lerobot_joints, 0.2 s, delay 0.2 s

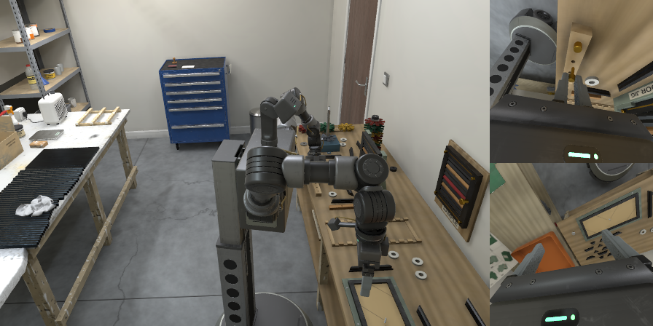R joints -5 140 7 97 -81 49 107, 378 -538 1279, 0 0 -100, 0 100 0, 110. L joints 13 102 -73 95 -23 37 15, 217 602 853, 11 -49 -86, 98 21 1, 12. Torso joints 767. Base. Camera 267 -1260 2001, -21 84 -49, 97 22 -5
{"right_j1.pos": -5.4, "right_j2.pos": 140.0, "right_j3.pos": 6.9, "right_j4.pos": 96.9, "right_j5.pos": -80.6, "right_j6.pos": 49.0, "right_j7.pos": 106.8, "right_grip.pos": 100, "left_j1.pos": 12.9, "left_j2.pos": 102.2, "left_j3.pos": -72.6, "left_j4.pos": 94.9, "left_j5.pos": -22.5, "left_j6.pos": 37.0, "left_j7.pos": 14.5, "left_grip.pos": 11, "t1.pos": 766.7, "forward.pos": 0.0, "left.pos": 0.0, "turn_left.pos": 0.0}

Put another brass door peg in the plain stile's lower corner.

{"right_j1.pos": -5.4, "right_j2.pos": 139.9, "right_j3.pos": 6.8, "right_j4.pos": 96.8, "right_j5.pos": -80.6, "right_j6.pos": 49.0, "right_j7.pos": 106.8, "right_grip.pos": 100, "left_j1.pos": 13.1, "left_j2.pos": 102.5, "left_j3.pos": -72.9, "left_j4.pos": 95.3, "left_j5.pos": -21.7, "left_j6.pos": 36.6, "left_j7.pos": 14.0, "left_grip.pos": 0, "t1.pos": 766.7, "forward.pos": 0.0, "left.pos": 0.0, "turn_left.pos": 0.0}
